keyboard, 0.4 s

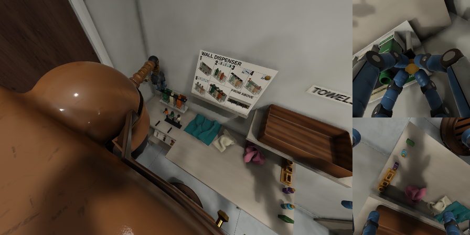R 641 478 -78, 0 100 0, -70 0 71, 195, tips 0 -110 179, 109 0 179, 0 109 179, -109 0 179. L -154 750 919, 8 99 11, -94 4 33, 20, tips 0 20 178, 18 0 177, -1 -19 178, -21 1 179. Base. Head 45 53. Camera 946, 0 80 60, 100 0 0

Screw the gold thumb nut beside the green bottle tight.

L> r1 w1 i4 e43 j5 x15 B 0 0 0.1
